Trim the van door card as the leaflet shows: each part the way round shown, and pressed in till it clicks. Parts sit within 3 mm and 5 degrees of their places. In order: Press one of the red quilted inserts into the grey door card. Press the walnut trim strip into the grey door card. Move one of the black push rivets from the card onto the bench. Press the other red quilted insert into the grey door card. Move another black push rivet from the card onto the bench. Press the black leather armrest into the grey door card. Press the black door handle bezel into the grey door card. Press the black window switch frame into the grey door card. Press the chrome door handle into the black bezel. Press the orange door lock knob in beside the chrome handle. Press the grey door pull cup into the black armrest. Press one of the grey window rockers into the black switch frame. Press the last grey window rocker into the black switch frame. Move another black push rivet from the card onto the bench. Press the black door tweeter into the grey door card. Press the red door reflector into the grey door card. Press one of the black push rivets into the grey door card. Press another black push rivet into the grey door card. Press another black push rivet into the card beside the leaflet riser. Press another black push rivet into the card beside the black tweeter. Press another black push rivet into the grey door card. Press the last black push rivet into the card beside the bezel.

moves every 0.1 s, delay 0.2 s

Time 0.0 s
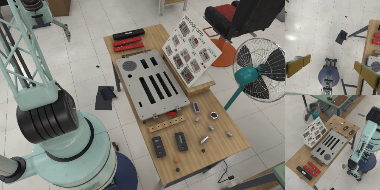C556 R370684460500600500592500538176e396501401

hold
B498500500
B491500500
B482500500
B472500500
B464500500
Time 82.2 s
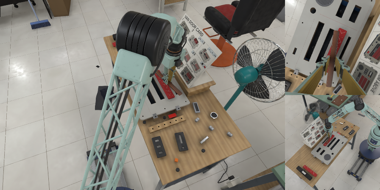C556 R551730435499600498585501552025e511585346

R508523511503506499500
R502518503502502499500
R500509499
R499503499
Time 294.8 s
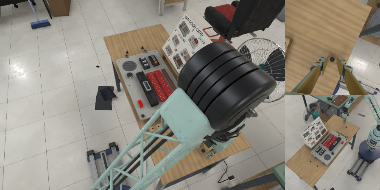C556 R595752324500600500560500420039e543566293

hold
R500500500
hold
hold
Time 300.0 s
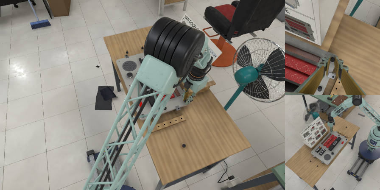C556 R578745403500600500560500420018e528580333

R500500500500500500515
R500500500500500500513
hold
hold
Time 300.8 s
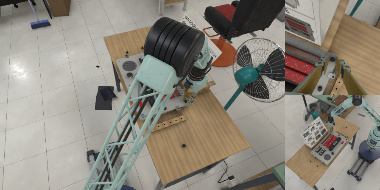C556 R578744403499600500560500420031e527579333

R497482464502512496500
R496489453503517494500
R496495450503520492500
R496499453502521492500
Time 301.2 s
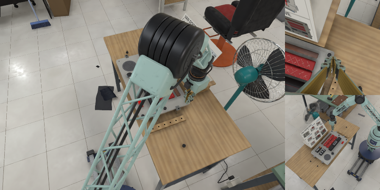C556 R578736392504600502550500413000e522568321

R496498456501520492500
R496499459500520493500
R496499464499518493500
R497501466498517493500
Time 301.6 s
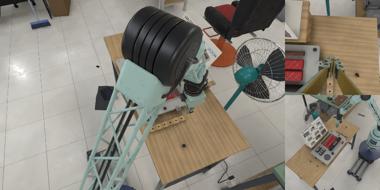C556 R576735372517598505521501402000e515559309

R498500467498517493500
R498500466498516493500
R497501465497516493500
R497503464497517493500
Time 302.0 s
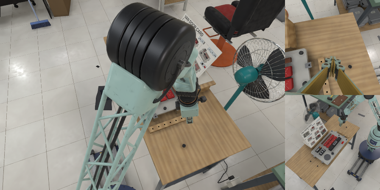C556 R575735354528596499493502400000e511555304

R497507461496517493500
R497510459496516494500
R498517465496513495500
R499522474497509496500
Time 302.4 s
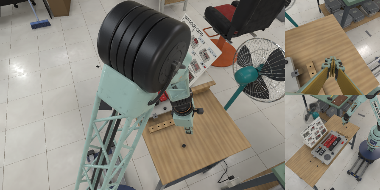C556 R573737340535593491471501404000e509555303

R500522486497505498500
R500517494
R500510499
hold
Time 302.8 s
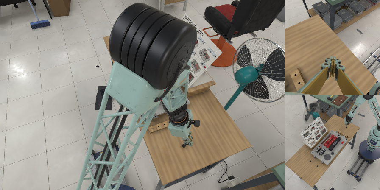C556 R573745330537592485461500408000e514559309

hold
hold
R500505500
R500508500
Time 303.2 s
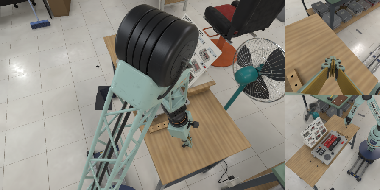C556 R573747330537591484461499408000e515560310

R499509501
R497506501
R495504502
R493502503
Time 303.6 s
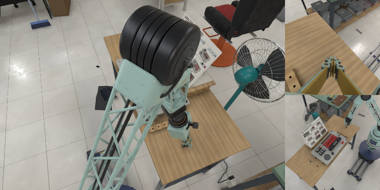C556 R572750330537591483461499408000e517562313

R492500504
R492500503
R491500503
R492500503
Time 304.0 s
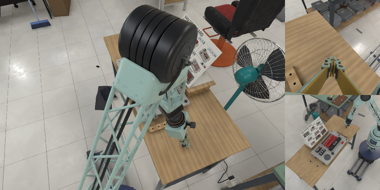C556 R570751332537591483461499408000e515562315

R492501504
R492503504
R493505503
R494505502
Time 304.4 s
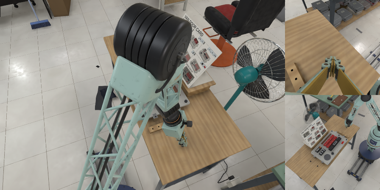C556 R566751333537591484461500408000e513562317

hold
hold
R500502500
hold
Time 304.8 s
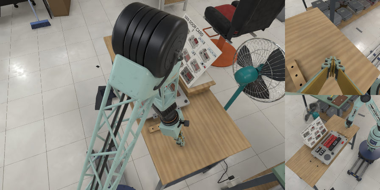C556 R564752334537591483461499408000e512563318

R501501500500500500540
R502498500500500500540
R502495500500500500540
R502493499500500500540
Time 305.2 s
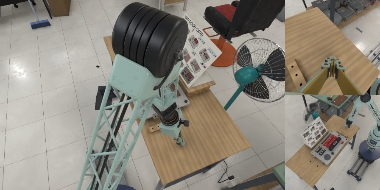C556 R564752334537591484461499408009e512562318

R502492499
R501491499
R501492500
R501492500
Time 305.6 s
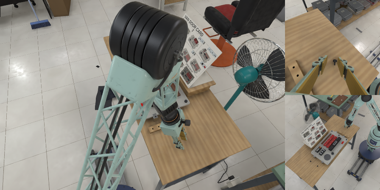C556 R564749334537591484461500408049e510560314

R501493500
R501496499
hold
R500500500
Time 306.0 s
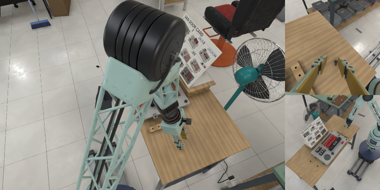C556 R565746334537591484461500408049e509558312

hold
hold
R501496499502496504491
R501493498503493507500
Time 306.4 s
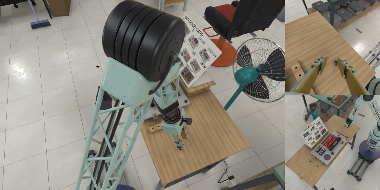C556 R565746333537591484461500408049e509558312

R501493496504492509500
R500498499503492510500
R501499498503492509500
R501499499502493508500
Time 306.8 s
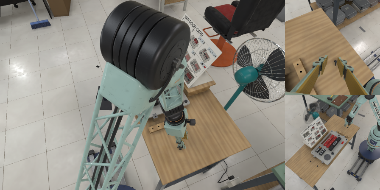C556 R565743333529595491470500405040e511555303

R501499498502494508500
R500500499502494508500
R500500499502494509500
R500499499502494509500
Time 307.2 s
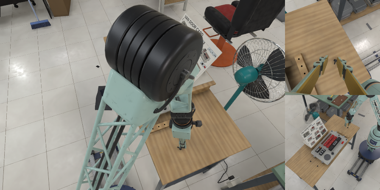C556 R565743332518598496480500402040e514554297

R501500499501493510500
R501500498501492511500
R501500498501492514500
R500499497501492518500
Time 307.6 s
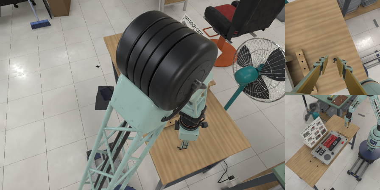C556 R565743332505600499490499400040e520555294

R500500498501492522500
R501500497501494525500
R501500496500497528500
R501500495500501530500
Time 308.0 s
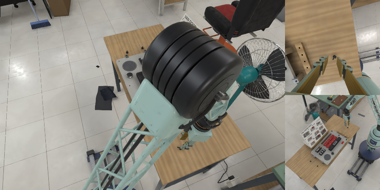C556 R565742331478598499502499400040e535562294

R501501495500506529500
R501501495501510528500
R501501495502513528500
R501501495503516526500
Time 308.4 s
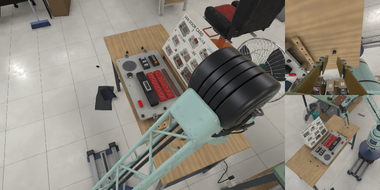C556 R566742329441581501498500400040e559579295

R501502495504518524500
R500501495505517521500
R501503495506515519500
R500506496504511513500
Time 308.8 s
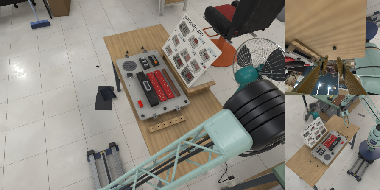C556 R567742328420556521475500403040e580595287

R500510497502506507500
R499507498501502503500
R500504499
hold
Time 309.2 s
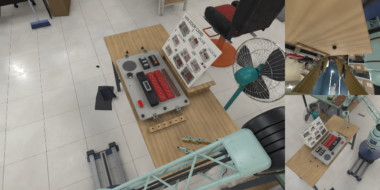C556 R567745327415541534462500407040e589604282

hold
hold
hold
R499510499
R499519499
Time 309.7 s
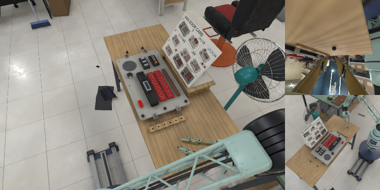C556 R567745327415541534462500407040e589605282

R500523499
R500520500
R500515500
R500509500
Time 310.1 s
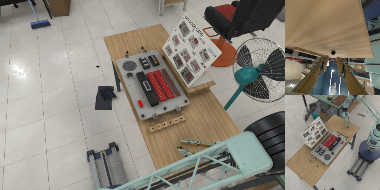C556 R567753326415540534463500407040e593612283

hold
R500502500
hold
R500500500500500500468
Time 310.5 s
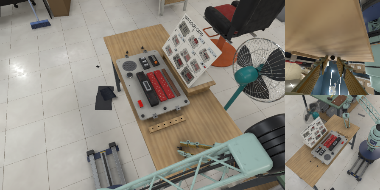C556 R567756326415540534463500407040e594613284

hold
hold
hold
hold
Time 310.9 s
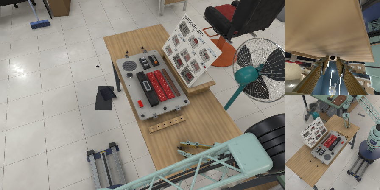C556 R567756326415540534463500407023e594613284

hold
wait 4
R500489500
R498476501
R492466503499500497500
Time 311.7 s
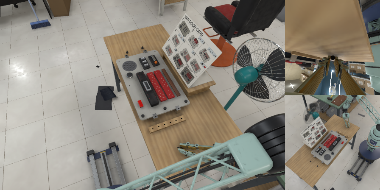C556 R567756326415540534463500407018e594612283

R486464505497500495500
R483469505495500491500
R483478506494500487500
R481483507494499484500
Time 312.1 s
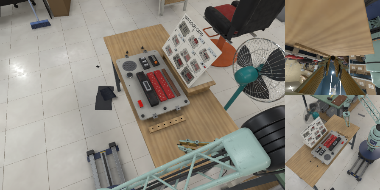C556 R563742328418547534462500408018e580593283

R482486506493499482500
R482488506492500481500
R481491507491500480500
R479493507490499479500
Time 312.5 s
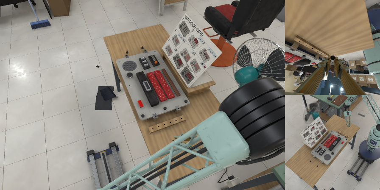C556 R554735330432568528462500408018e555572284

R478493507490499478500
R479494507491500479500
R481495507491500479500
R482497506492500481500
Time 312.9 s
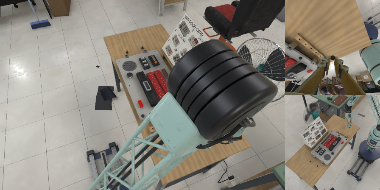C556 R544732334460590516462499408018e526555286

R483497505493500483500
R485498505493500484500
R485498505494500485500
R486499505494500486500
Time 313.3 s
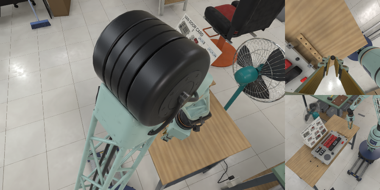C556 R537731336483598507461500408018e504547287

R486499505495500488500
R486499505495500489500
R486499504495500489500
R486500505495500488500
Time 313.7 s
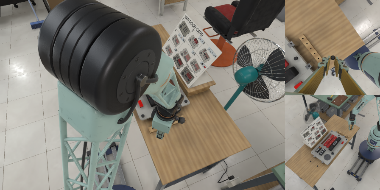C556 R531730338504600498461500408018e492545289

R486501505495501488500
R485502505494501488500
R483504505494500489500
R483505506495500489500
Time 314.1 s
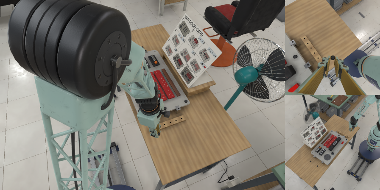C556 R525730340522597491461500408018e482546296

R486507505497500491500
R491508504498500495500
R495506502
hold
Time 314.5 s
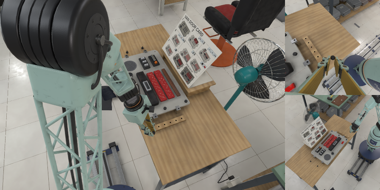C556 R518733342537592485461500408018e475549307

R500500499
hold
hold
R500500500500500499500
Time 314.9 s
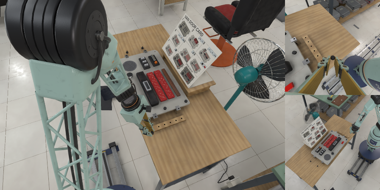C556 R518734342537592484461500408018e476549307

B502500500
B508500500
B517500500
B526500500
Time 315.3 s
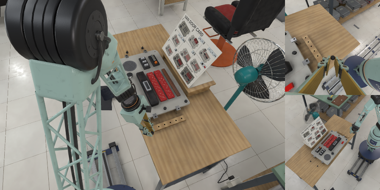C556 R517734343538591484461500408018e475549309

B535500500
B542500500
B548500500
B554500500
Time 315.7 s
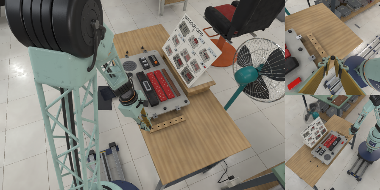C556 R513734355537591485461500408018e470549322

B559500500
B562500500
B563500500
B565500500
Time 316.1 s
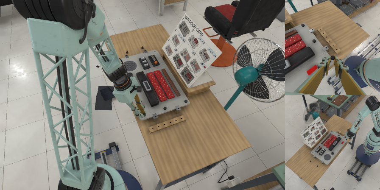C556 R504734377538591484461500408018e460549345

B564500500
B563500500
B560499500
B556499500
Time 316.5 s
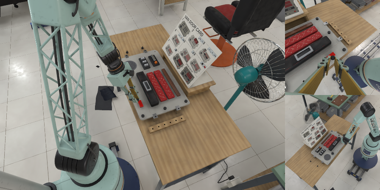C556 R493734403538591484461500408018e450549372

B551501500
B545501500
B538499500
B530499500
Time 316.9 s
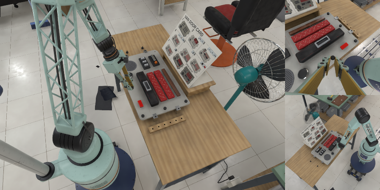C556 R484734425538591484461500408018e441549393

B521500500
B512500500
hold
R500500500501500501500
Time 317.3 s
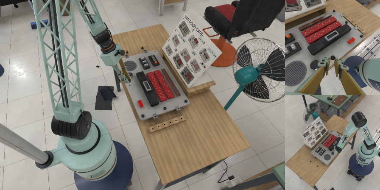C556 R480734437538591484461500408018e438549402

hold
R500500500
hold
hold
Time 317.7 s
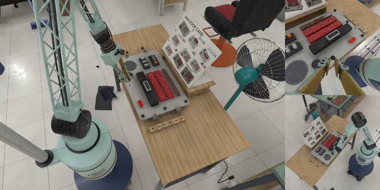C556 R480734437537592485461500408018e438549401

R501507498
R502515496
R501517497
R500513498
R499507499
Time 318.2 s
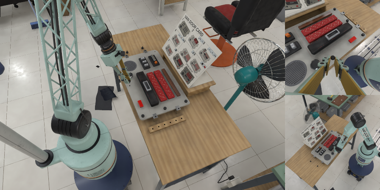C556 R480738436537592484461500408018e439552406

R500502500
hold
hold
hold
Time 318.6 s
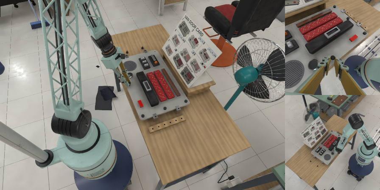C556 R480740436537592485461500408018e440552408

hold
R500500499
hold
hold
hold
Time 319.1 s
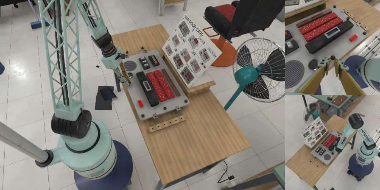C556 R480740435537592485461500408018e440552408

R500501500
R499503500500500499500
R499504500
R500505501
R500505500
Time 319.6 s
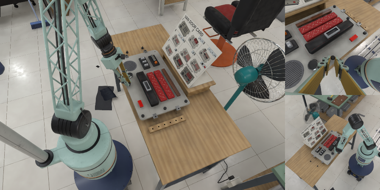C556 R480742435538591484461501408018e440553410

R500505500
R500504500500500500500
hold
hold
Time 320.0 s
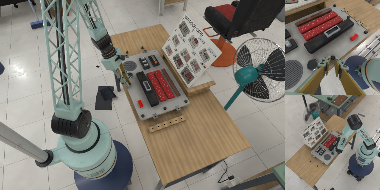C556 R480744435538591484461500408018e440554412

hold
R500500500500500500514
R500500500500500500511
hold
hold
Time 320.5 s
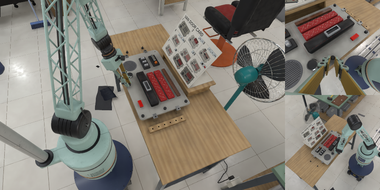C556 R480744435538591484461500408022e440555412

R500494500
R500483500500500501500
R500479499502500505500
R502485498504500511500
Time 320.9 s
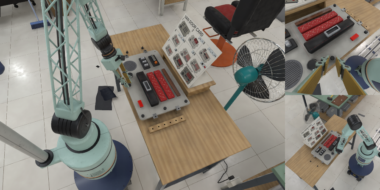C556 R480742435538591484461500408029e440553408

R504493498506500515471
R505498498506500515500
R505499498506500513500
R506500499505501512500
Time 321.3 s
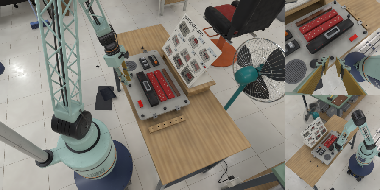C556 R481736435522597490461500408029e446547394

R505500498505501511500
R505503499504500509500
R504504498503499507500
R502504499502500504500
